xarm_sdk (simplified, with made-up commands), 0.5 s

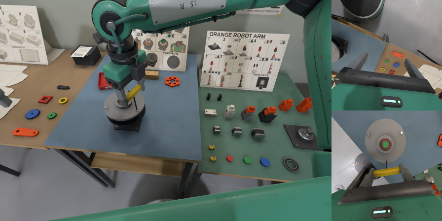R 459 45 183, 0 0 -100, 80 -60 0, 71. L 420 401 236, 0 0 -100, 0 100 0, 110. Base. Camera 130 -8 492, 63 -9 -77, -14 -99 0
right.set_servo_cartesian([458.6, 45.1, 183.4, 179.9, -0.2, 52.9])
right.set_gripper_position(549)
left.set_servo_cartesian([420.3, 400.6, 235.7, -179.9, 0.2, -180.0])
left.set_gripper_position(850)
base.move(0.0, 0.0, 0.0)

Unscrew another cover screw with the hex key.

right.set_servo_cartesian([459.2, 45.5, 182.6, 179.4, 0.2, 120.3])
right.set_gripper_position(472)
left.set_servo_cartesian([420.7, 400.2, 235.6, -180.0, 0.1, -180.0])
base.move(0.1, 0.0, 0.0)
